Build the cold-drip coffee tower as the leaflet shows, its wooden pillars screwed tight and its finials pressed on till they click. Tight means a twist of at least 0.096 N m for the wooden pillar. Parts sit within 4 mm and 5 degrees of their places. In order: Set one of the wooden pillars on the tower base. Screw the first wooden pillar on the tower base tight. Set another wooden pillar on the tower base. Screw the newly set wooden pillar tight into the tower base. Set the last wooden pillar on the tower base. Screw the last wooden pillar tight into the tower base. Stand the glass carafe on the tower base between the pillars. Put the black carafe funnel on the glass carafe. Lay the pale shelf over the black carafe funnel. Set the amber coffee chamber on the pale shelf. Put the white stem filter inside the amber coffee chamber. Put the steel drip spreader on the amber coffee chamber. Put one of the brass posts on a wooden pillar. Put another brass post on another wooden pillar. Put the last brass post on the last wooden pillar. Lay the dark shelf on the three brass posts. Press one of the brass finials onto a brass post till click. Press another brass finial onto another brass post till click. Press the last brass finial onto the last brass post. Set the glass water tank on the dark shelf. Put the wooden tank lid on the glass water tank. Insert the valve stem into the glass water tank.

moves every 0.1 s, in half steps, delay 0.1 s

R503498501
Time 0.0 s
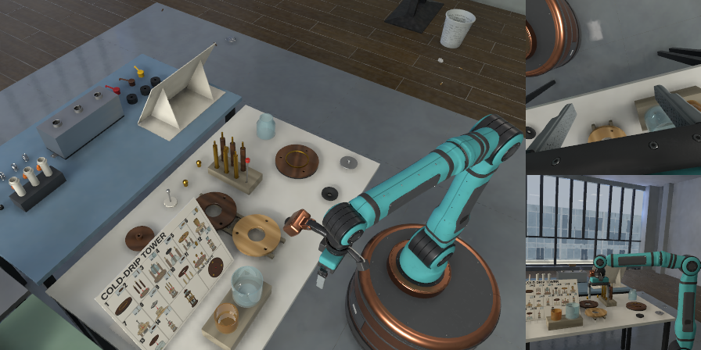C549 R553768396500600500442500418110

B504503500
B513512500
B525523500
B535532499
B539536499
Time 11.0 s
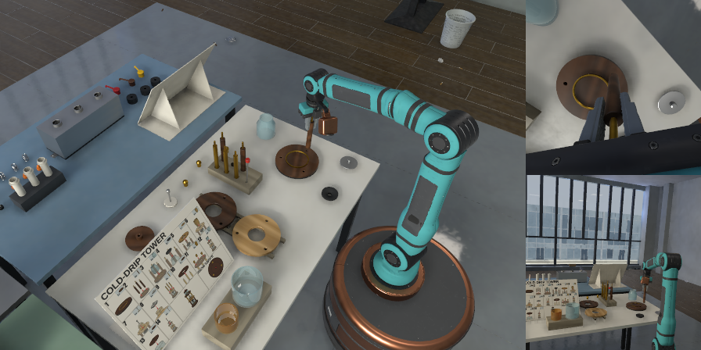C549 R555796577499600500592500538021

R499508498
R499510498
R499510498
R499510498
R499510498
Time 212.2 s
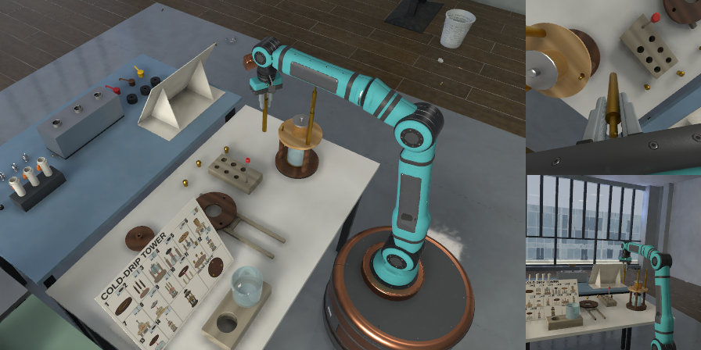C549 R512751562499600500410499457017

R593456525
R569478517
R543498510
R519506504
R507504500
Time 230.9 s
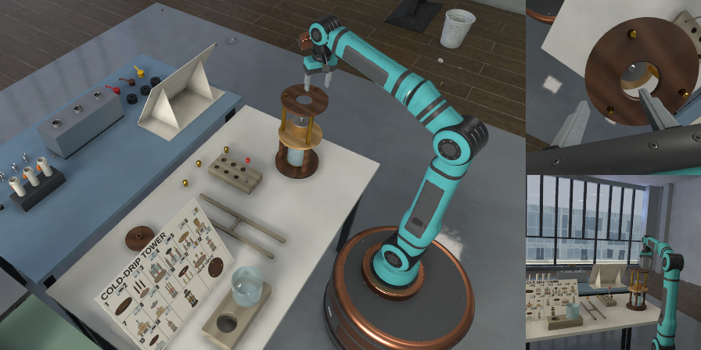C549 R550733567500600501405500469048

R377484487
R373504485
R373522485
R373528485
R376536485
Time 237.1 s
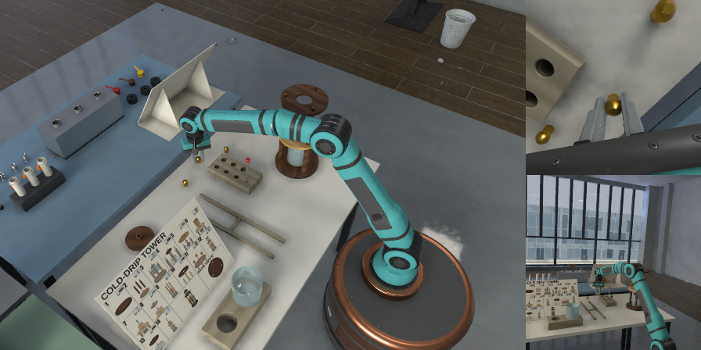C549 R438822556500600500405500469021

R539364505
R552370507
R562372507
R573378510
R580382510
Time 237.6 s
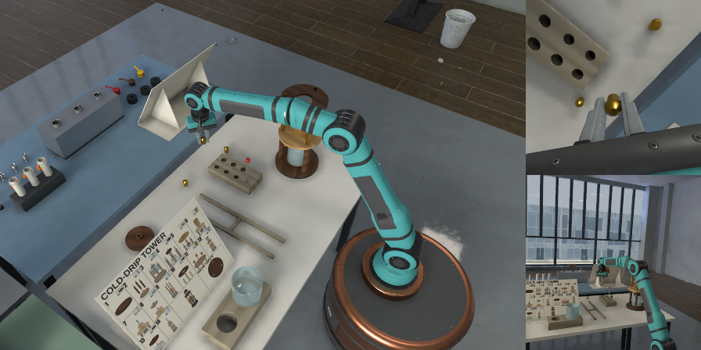C549 R448793557500600500405500469021

R588390510
R593396511
R601402513
R606406512
R611412513
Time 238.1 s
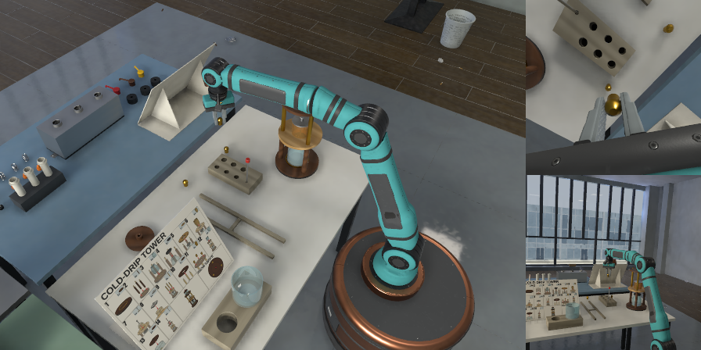C549 R468770560500600500405500469021

R613416512
R616418513
R616420513
R616420513
R617422512
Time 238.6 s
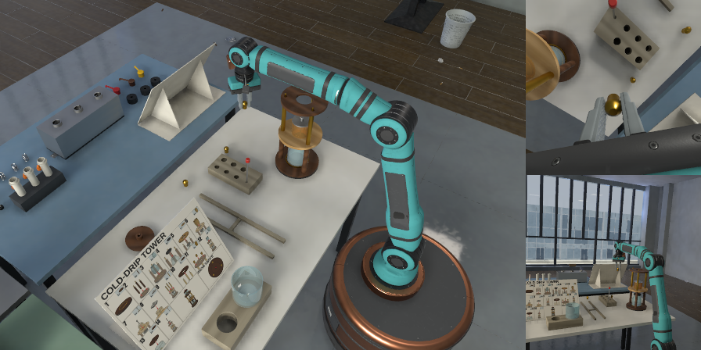C549 R492752563500600500405500469021

R617422512
R617426512
R614436509
R603450507
R576474503
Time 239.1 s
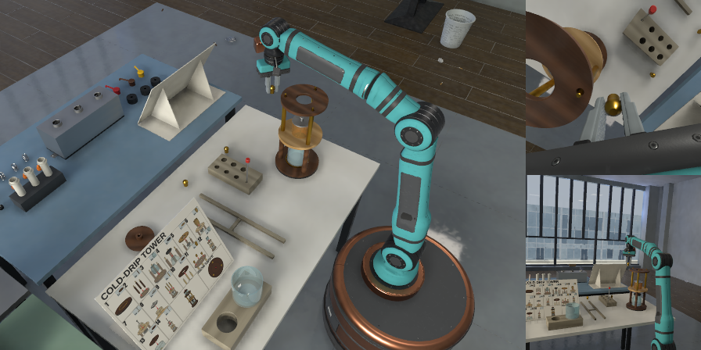C549 R518737565500600500405500469021

R548496500
hold
R508504497
hold
hold
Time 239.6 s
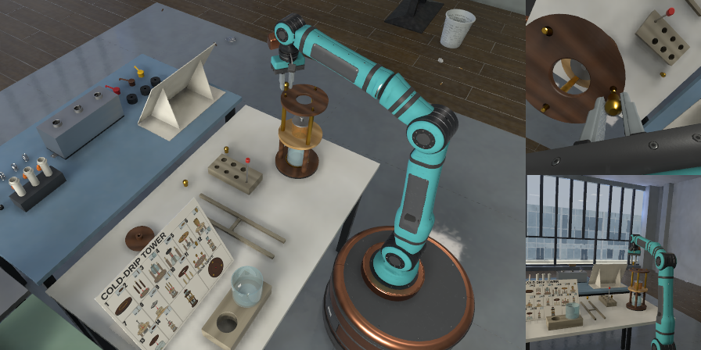C549 R526736566500600500405500469021

hold
hold
R501498497
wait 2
R502500496
R502504496
R502508496
R502510499
R502512499
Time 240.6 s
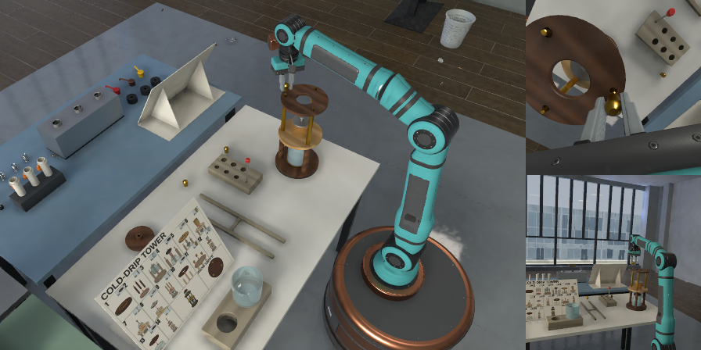C549 R526737565500600500405500469021

R502512499
R501512497
R501510497
R502512499
R502512499
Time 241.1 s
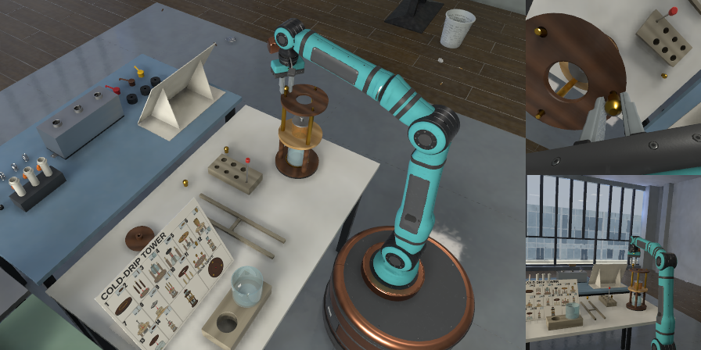C549 R526740565500600500405500469021

R502512499
R502512499
R502510499
R502510499
R501508497
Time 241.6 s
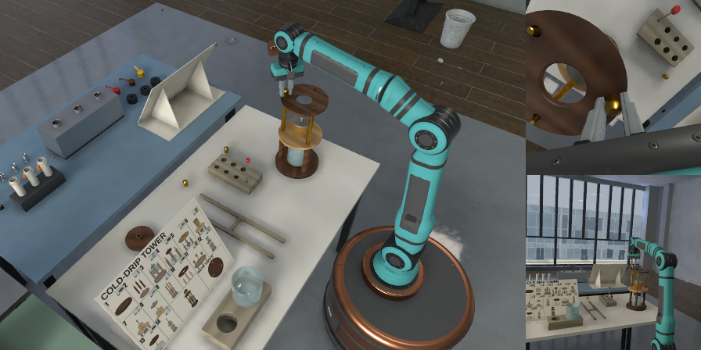C549 R526743565500600500405500469021

R502498499
hold
R502498499
hold
hold
hold
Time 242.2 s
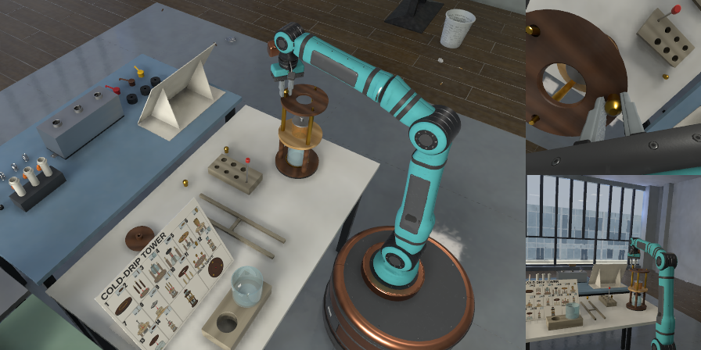C549 R526743565500600500405500469021

R502502499
R502508499
R502510499
R502512499
R500514500
hold
R501508497
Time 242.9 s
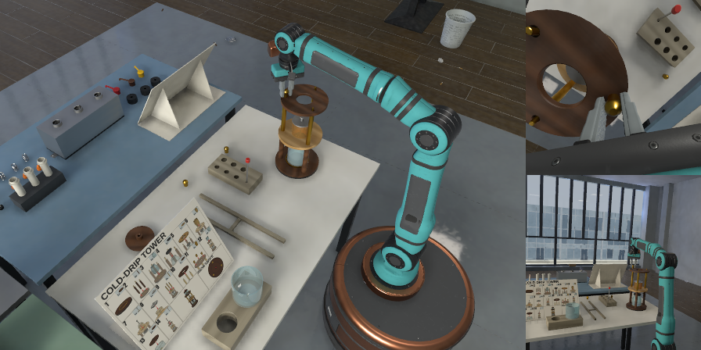C549 R526744565500600500405500469021

R501502497
R502498499
R502494499
R502492499
hold
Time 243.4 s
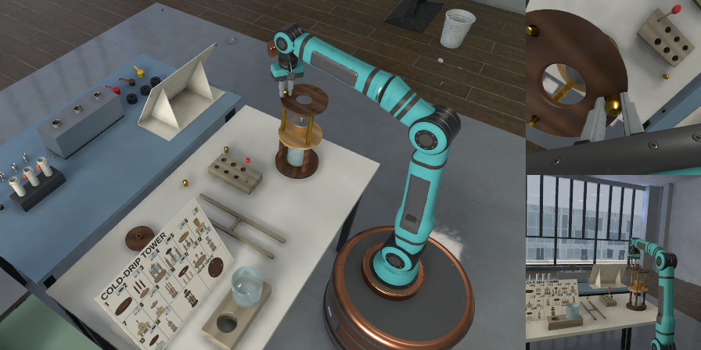C549 R526744565500600500405500469021

hold
hold
R503500498
R503502498500500500516
R502502499
hold
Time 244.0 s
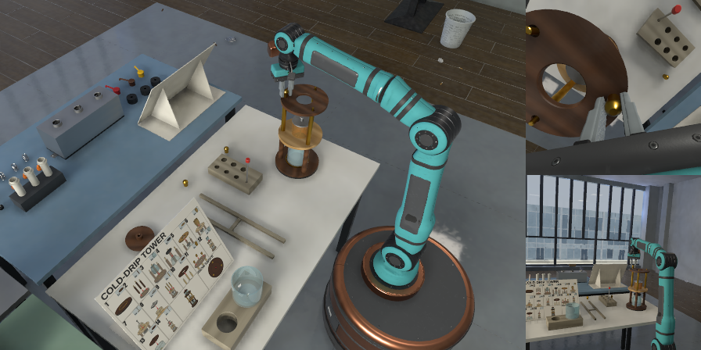C549 R526744565500600500405500469037

hold
hold
hold
R501474497
R498450497
R476428489
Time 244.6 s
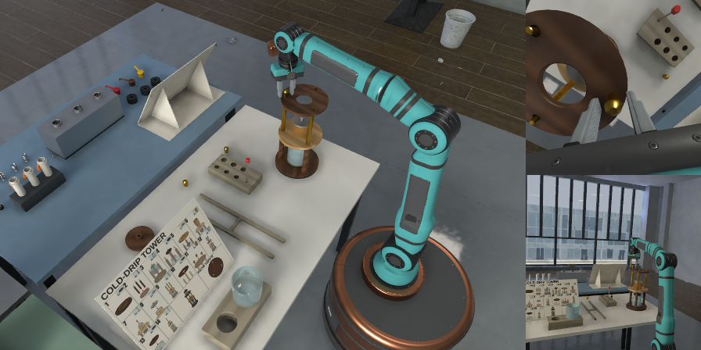C549 R525741565500600500405500469037

R450430478500500500503
R419464467
R400502460
R392538458
R391552457
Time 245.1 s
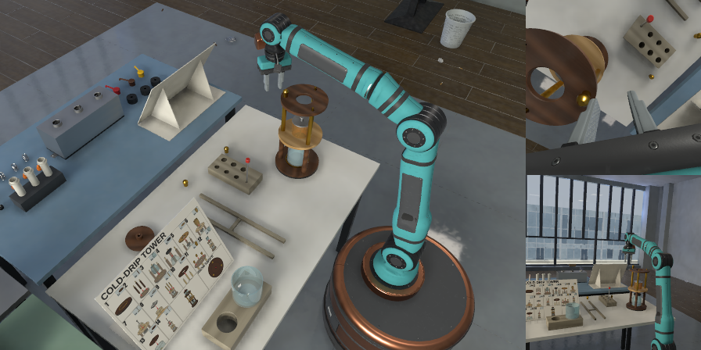C549 R508735559500600500405500469040

R396560458
R397564460
R400568460
R401570462
R404570462
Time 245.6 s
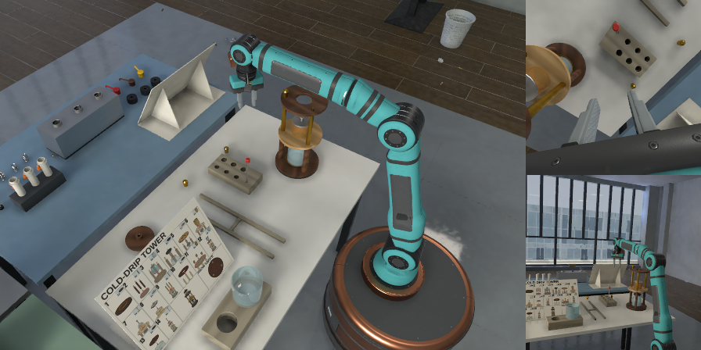C549 R485750550501600500405501469040

R402570464
R401572462
R401572462
R404574462
R405574464
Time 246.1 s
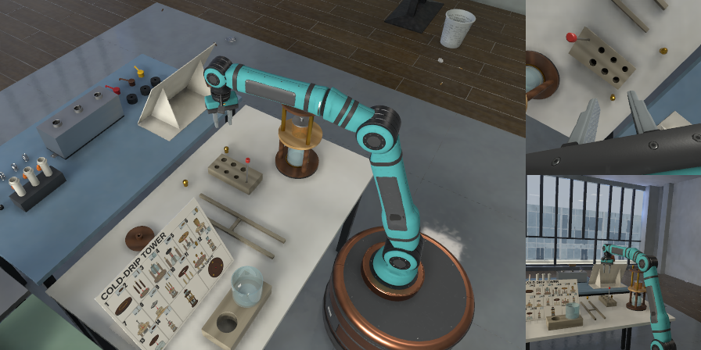C549 R463766542501600500405501469040

R408576465
R408578465
R410582465
R414586468
R421592470
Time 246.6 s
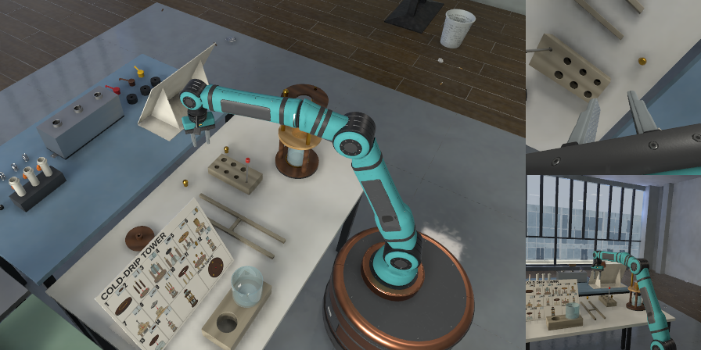C549 R442784534501600500405501469040

R428596473
R436602475
R444606477
R459604484
R472592490
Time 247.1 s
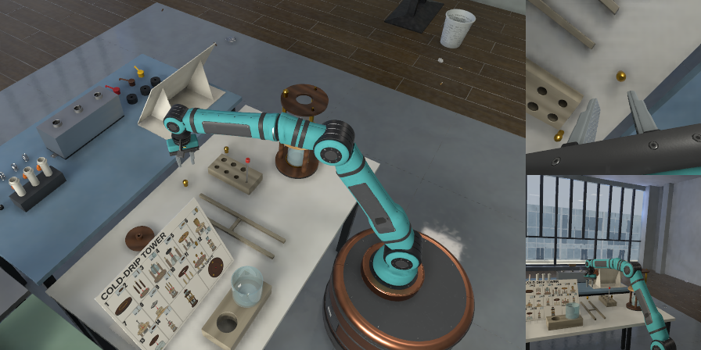C549 R428808529501600500405501469040

R487572494
R495548496
R499524498
hold
hold
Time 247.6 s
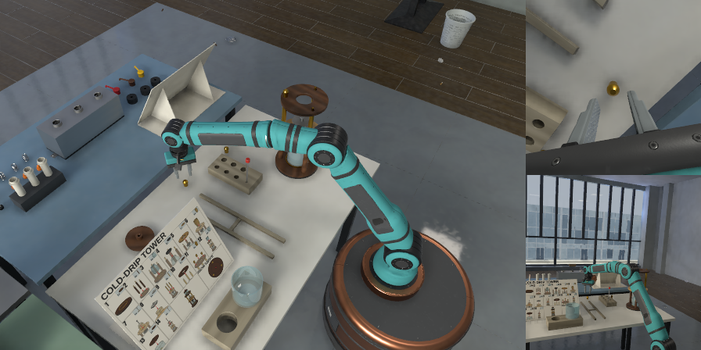C549 R426819528500600500405500469040

hold
hold
hold
R504496502
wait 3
R503516501
R503536501
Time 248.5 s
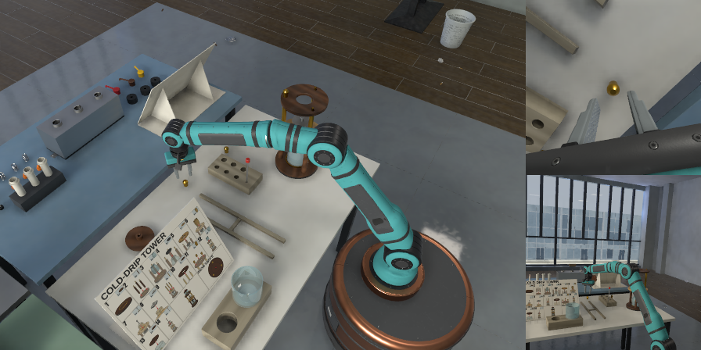C549 R426819529500600500405500469040

R503552501
R503550501
R503540501
R503528501
R503520501
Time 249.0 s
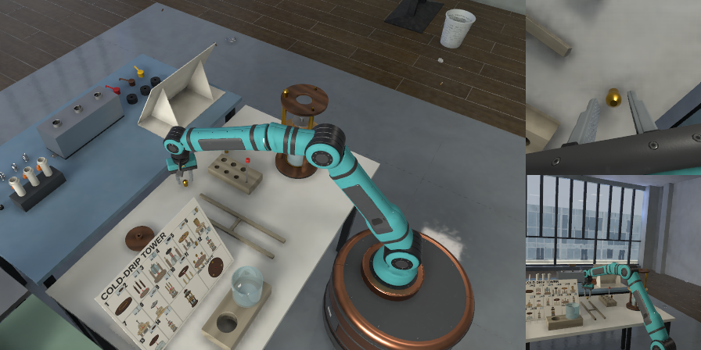C549 R426829529500600500405500469040

R503516501
R503510501
hold
hold
R502496499498500501470
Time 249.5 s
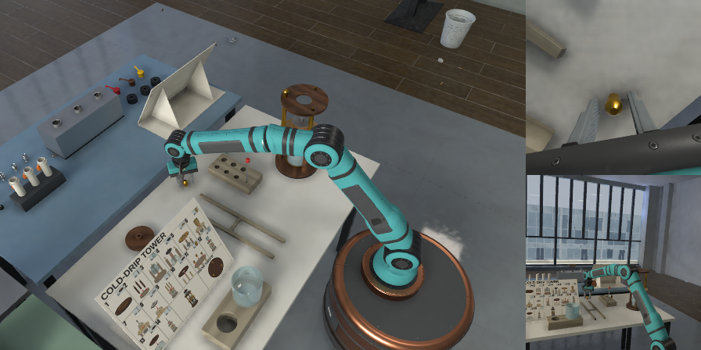C549 R426832529500600500405500469040

hold
hold
R503496501
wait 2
R506470501
R508442502
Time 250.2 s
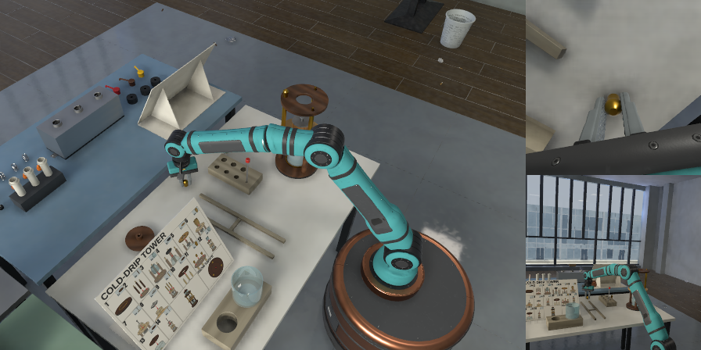C549 R426832529500600499405500469021

R525408505
R545392507
R564384511
R577386512
R586392515
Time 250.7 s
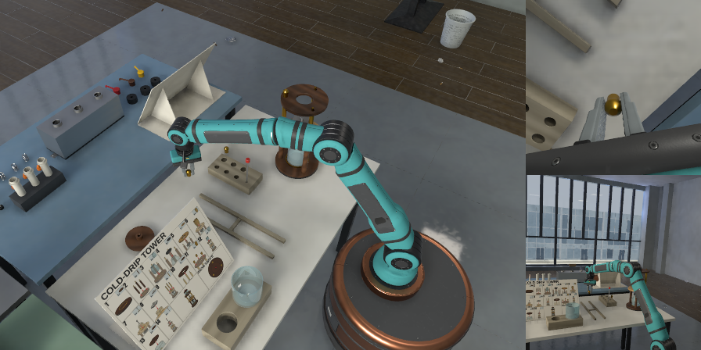C549 R434812530499600500405499469021

R592398516
R596402516
R599406517
R602408517
R605410518
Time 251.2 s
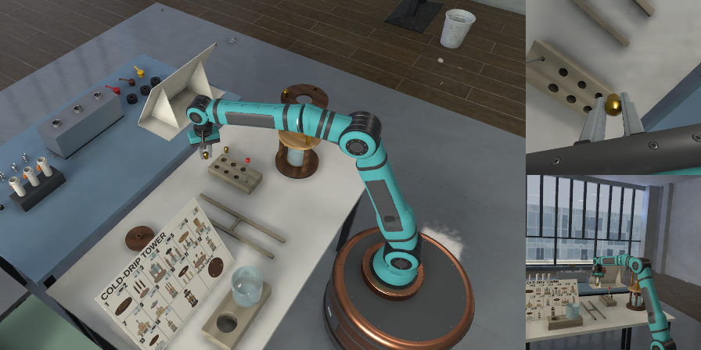C549 R454791533500600499405499469021

R605412518
R607414518
R606414519
R607414518
R607414518
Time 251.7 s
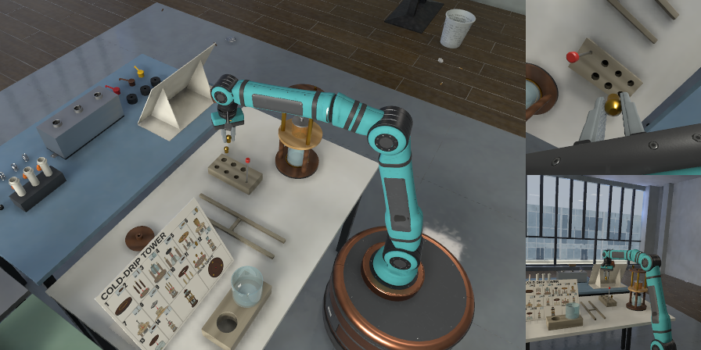C549 R477772537499600499405499469021

R606414517
R606414517
R605414518
R607414518
R607414518
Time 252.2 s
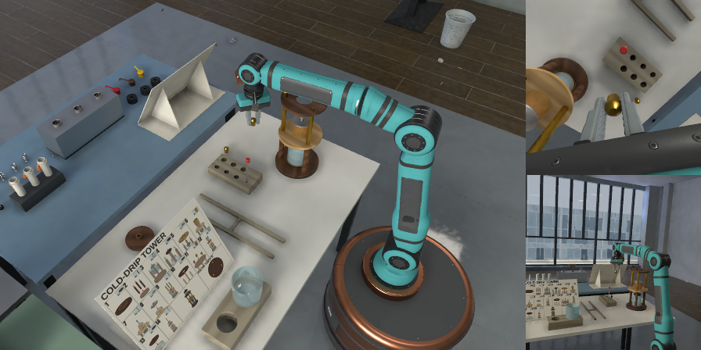C549 R500754541499600499405499469021

R609416517
R608418515
R612422515
R614428514
R620438512
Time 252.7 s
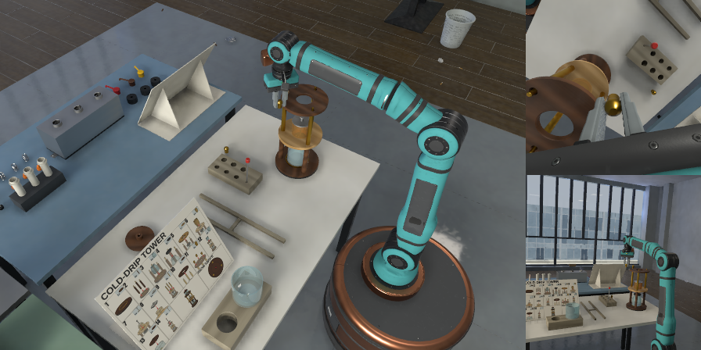C549 R524736545499600499405499469021

R622454511
R613484505
R594516498
R561536494
R532538494
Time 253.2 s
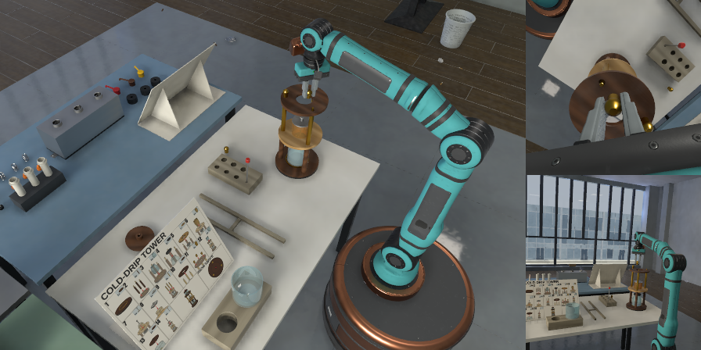C549 R548732547499600499405499469021

R511524495
hold
hold
hold
hold
hold
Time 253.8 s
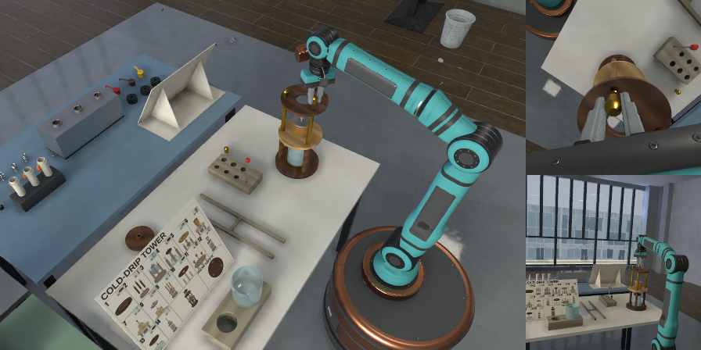C549 R550736546500600499405500469021

R501498497
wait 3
R501500497
R501504497
R501508497
R502510499
R502510499
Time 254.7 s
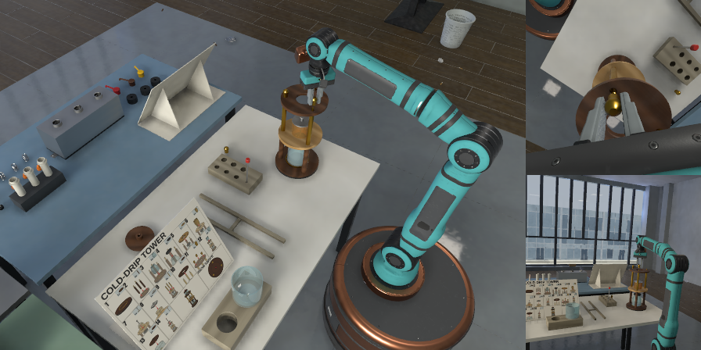C549 R550737546500600499405500469021

R502512499
R501512497
R501512497
R502510499
R502510499
